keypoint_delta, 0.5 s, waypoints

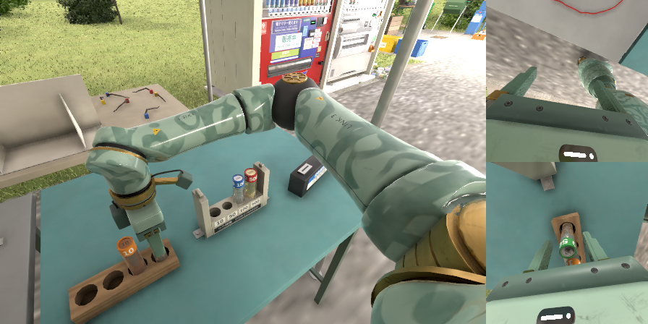R -184 406 272, -1 100 0, 58 0 -82, 60. L -494 176 -234, 0 100 0, 72 0 69, 110. Base. Head -44 38. Camera 499, 0 61 79, 100 0 0

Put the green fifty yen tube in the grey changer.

R500504500522499470478499532 L500500500 B500500500 E500500
